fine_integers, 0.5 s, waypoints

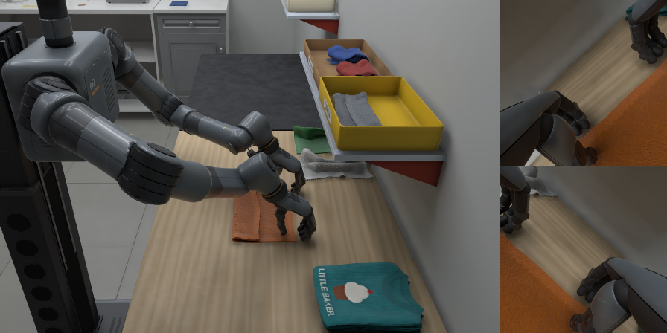R 605 -118 23, -5 0 -100, 100 9 -5, 29, tips 16 24 124, 26 70 125, 6 70 125, -15 70 121. L 602 75 21, -4 1 -100, -99 12 4, 29, tips 17 -24 124, 26 -70 125, 6 -70 124, -15 -70 121. Base. Camera 477 -1061 782, 1 86 -51, 100 -1 0
60496,-11763,2278,-21006,-22899,553,2897,1631,2426,12363,2558,6959,12483,560,6986,12470,-1462,6983,12114,60231,7497,2062,20687,-23363,-483,2881,1676,-2437,12373,2558,-6959,12476,560,-6976,12448,-1464,-6989,12069,0,0,0

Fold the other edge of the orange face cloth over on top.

60503,-11750,1507,-21007,-22900,546,2916,1639,2398,12366,2549,6967,12481,560,6995,12466,-1454,6991,12110,60211,7532,1342,20691,-23359,-488,2892,1686,-2477,12375,2549,-6967,12473,560,-6984,12445,-1456,-6997,12065,0,1,2
